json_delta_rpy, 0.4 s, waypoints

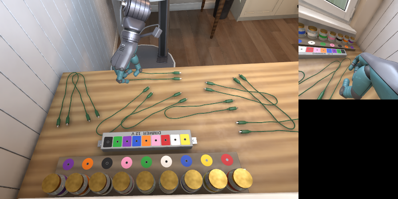R 733 127 125, 12 15 -98, 83 -55 2, 12, tips 17 25 104, 18 68 106, 6 36 87, -9 31 78, -19 32 71. Base. Camera 1112 265 582, -55 -11 -83, -13 99 -5

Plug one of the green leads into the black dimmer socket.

{"arm": {"position": {"x": 30.9, "y": -85.3, "z": -47.2}, "rotation": {"roll": 3.4, "pitch": -1.8, "yaw": -12.2}, "grip": 0.08, "thumb": {"thumb_x": -0.1, "thumb_y": 2.0, "thumb_z": 0.1}, "index": {"index_x": -0.9, "index_y": -0.6, "index_z": -0.1}, "middle": {"middle_x": 0.0, "middle_y": 1.0, "middle_z": 0.0}, "ring": {"ring_x": 0.0, "ring_y": 0.0, "ring_z": -1.0}, "little": {"little_x": 1.0, "little_y": 0.0, "little_z": 0.0}}}
